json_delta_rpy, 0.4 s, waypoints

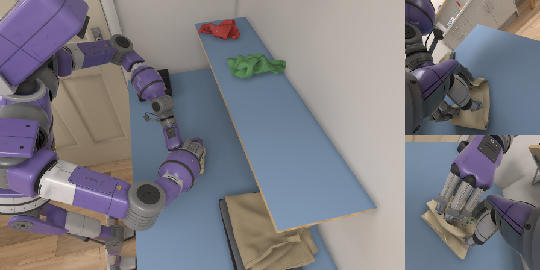R 513 18 796, 18 3 -98, 11 99 5, 56, tips 15 11 124, 21 82 126, 4 83 125, -13 82 121. L 434 41 803, 17 -9 -98, 1 100 -9, 56, tips 15 -11 124, 21 -82 126, 4 -82 125, -13 -82 122. Base. Camera 416 -625 1700, 13 64 -76, 97 -23 -3

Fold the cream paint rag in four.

{"right": {"position": {"x": -0.9, "y": 2.7, "z": -0.8}, "rotation": {"roll": -4.6, "pitch": 0.3, "yaw": -0.1}, "grip": 0.59, "thumb": {"thumb_x": -0.1, "thumb_y": 0.3, "thumb_z": 0.0}, "index": {"index_x": 0.0, "index_y": 0.2, "index_z": 0.0}, "middle": {"middle_x": 0.0, "middle_y": 0.3, "middle_z": -0.1}, "ring": {"ring_x": 0.0, "ring_y": 0.2, "ring_z": 0.0}}, "left": {"position": {"x": -4.1, "y": 3.1, "z": 0.6}, "rotation": {"roll": -6.5, "pitch": -0.2, "yaw": -0.9}, "grip": 0.59, "thumb": {"thumb_x": 0.1, "thumb_y": 0.1, "thumb_z": 0.0}, "index": {"index_x": 0.0, "index_y": -0.2, "index_z": 0.0}, "ring": {"ring_x": 0.0, "ring_y": -0.2, "ring_z": 0.0}}, "base": {"forward": -0.1, "left": -0.2, "turn_left": 0.0}}
